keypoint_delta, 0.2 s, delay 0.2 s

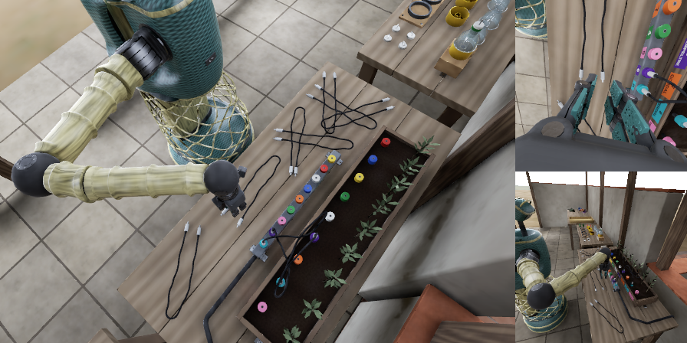R -122 931 302, 2 100 2, 68 0 -74, 26. Camera 1100, -5 91 41, 100 5 0

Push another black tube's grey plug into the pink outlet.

R495514485488500487505500508
